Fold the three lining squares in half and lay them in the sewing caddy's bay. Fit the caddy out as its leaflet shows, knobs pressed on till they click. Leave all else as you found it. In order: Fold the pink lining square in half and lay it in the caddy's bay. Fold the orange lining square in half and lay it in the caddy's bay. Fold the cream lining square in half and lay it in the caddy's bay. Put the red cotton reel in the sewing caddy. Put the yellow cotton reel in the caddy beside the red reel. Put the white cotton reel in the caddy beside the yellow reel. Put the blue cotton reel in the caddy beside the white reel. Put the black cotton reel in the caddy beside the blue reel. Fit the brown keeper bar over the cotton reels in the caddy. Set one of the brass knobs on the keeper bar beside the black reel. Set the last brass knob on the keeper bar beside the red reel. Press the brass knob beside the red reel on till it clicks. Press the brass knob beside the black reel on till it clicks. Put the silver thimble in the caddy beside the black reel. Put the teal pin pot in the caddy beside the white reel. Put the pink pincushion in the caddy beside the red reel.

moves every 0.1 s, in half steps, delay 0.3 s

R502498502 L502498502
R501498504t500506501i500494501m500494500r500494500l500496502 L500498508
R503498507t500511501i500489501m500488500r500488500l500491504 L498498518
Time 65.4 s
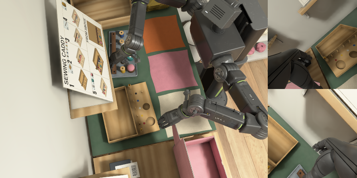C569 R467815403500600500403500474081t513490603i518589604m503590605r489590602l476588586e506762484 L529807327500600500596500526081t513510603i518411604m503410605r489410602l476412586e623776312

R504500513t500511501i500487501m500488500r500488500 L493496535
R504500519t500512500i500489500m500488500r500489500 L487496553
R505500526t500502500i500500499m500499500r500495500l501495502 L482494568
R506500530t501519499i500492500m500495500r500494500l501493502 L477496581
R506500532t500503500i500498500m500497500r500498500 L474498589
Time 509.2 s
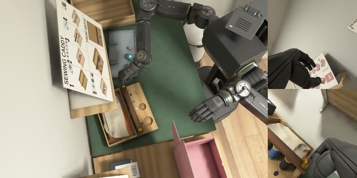C569 R471841387475594475418466454000t518537567i514543605m505537562r492534556l482532550e507797483 L546743314429554456546584529026t513480604i518441605m504441605r489440602l477439592e647768303

R500538502i501492497
R496504501500500500500
R496504501503500496500
Ri502490496
hold
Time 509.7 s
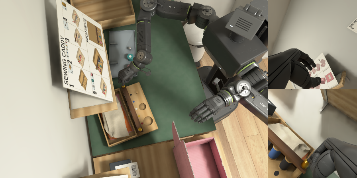C569 R471841387474593475418465454000t518537567i514543605m505537562r492534556l482532550e507798484 L546743314429554456546584529026t513480604i518441605m504441605r489440602l477439592e647768303

R504506503i501493497
hold
hold
R504500503502500498500
R504492503i502491497
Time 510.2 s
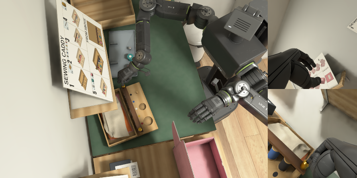C569 R470841387476594476418467454000t518537567i514540605m505537562r492534556l482532550e507797483 L545743314429554456546584529026t513480604i518441605m504441605r489440602l477439592e647768303

R502486502505500495500
R500482502510498490500i501495498
R500482500515496487500i499500500
R500486498518496481500i499503501
R499488496520496480500i499503501
R499490496523496478500
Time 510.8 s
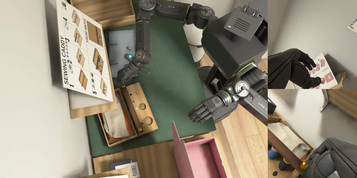C569 R470839387479596480417472453000t518536568i516535603m505537562r492534556l482532550e507794482 L545743314429554456546584529026t513480604i518441605m504441605r489440602l477439592e647768303

R499492496522496480500
R501494496520496482500
R501496496515496485500
R501496496513496488500
hold
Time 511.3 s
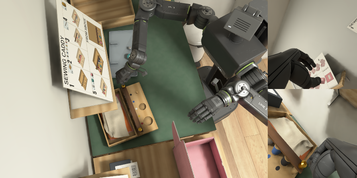C569 R470837386494600494415492447000t518537567i515537604m505537562r492534556l482532550e506789476 L545743314429554456546584529026t513480604i518441605m504441605r489440602l477439592e647768303

hold
hold
hold
Ri500502500
Rt499501508i498510503
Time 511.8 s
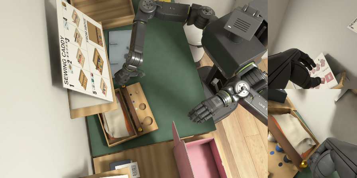C569 R470837386501600501416501445000t518537567i515537604m505537562r492534556l482532550e506788473 L545743314429554456546584529026t513480604i518441605m504441605r489440602l477439592e647768303

Rt498493525i497527505
R502500502500500498500t496472536i497542502
Rt496457528i499542497
Rt497460513l501500500
Rt499475501
Rt499489498
hold
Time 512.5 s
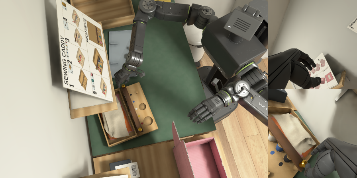C569 R470837386501600501416502445039t514507605i512580606m505537562r492534556l482532550e506788473 L545743314429554456546584529026t513480604i518441605m504441605r489440602l477439592e647768303

hold
R502500502t500506501i500498500
R502502502t500512501i500492500
R502504502500500502500t500515501i500489500
R500508502t500512500
R500510500t500511500i500492499
